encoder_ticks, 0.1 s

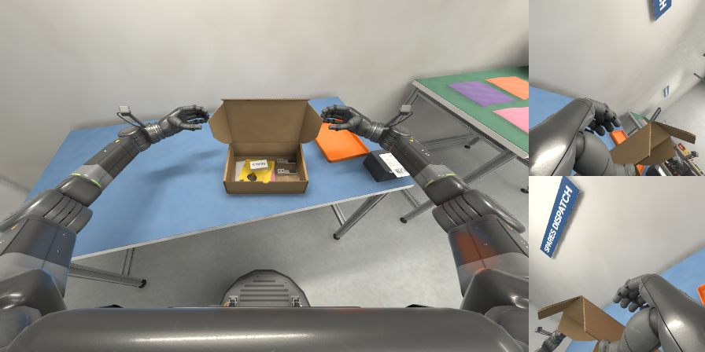R joints 54 42 -51 54 -21 59 165, 600 -222 1021, -15 99 -1, 98 15 10, 56, tips 15 11 124, 21 82 125, 4 83 125, -12 83 122, -27 85 109. L joints 55 44 -55 56 -17 57 163, 599 216 1022, -15 -99 -1, -98 15 -10, 55, tips 15 -12 125, 21 -82 125, 4 -82 126, -12 -83 121, -28 -85 110. Torso joints 309. Base. Head 0 52. Camera 83 0 1391, 60 0 -80, 0 -100 0
2666,2531,1465,2661,1814,2717,3926,56,15,11,124,21,82,125,4,83,125,-12,83,122,-27,85,109,2676,2544,1423,2683,1860,2691,3906,55,15,-12,125,21,-82,125,4,-82,126,-12,-83,121,-28,-85,110,309,0,0,2048,2047,2636

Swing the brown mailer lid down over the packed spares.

2745,2455,1433,2503,1785,2838,3924,56,15,12,124,21,82,125,4,83,125,-12,83,122,-27,85,109,2748,2469,1391,2535,1830,2808,3913,56,15,-12,125,21,-82,125,4,-83,125,-12,-83,121,-28,-85,110,309,0,0,2048,2047,2635
